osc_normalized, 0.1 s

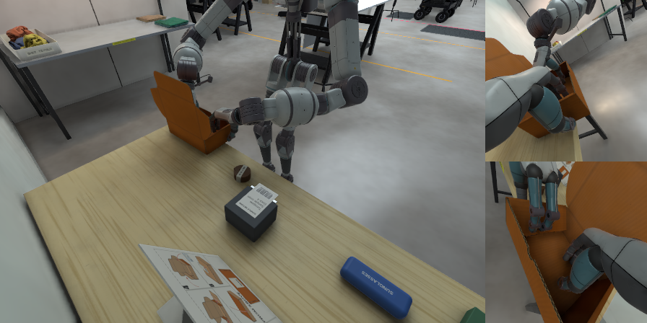R 643 -43 24, 0 -2 -100, 78 63 -1, 44, tips 21 26 153, 30 91 155, 6 90 155. L 598 111 42, 1 -29 -96, -7 95 -29, 55, tips 21 -20 153, 30 -96 155, 6 -96 155. Base. Camera 1155 769 643, -53 -52 -67, -69 73 -2

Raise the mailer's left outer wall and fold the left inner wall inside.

[0.000, 0.000, 0.000, 0.000, 0.000, 0.000, 0.17, 0.000, 0.000, 0.000, 0.000, 0.000, 0.000, 0.000, 0.000, 0.000, 0.000, 0.002, -0.002, 0.000, 0.000, 0.000, 0.10, -0.001, -0.011, 0.000, 0.000, 0.008, 0.000, 0.000, 0.000, 0.000, 0.000, 0.000, 0.000]
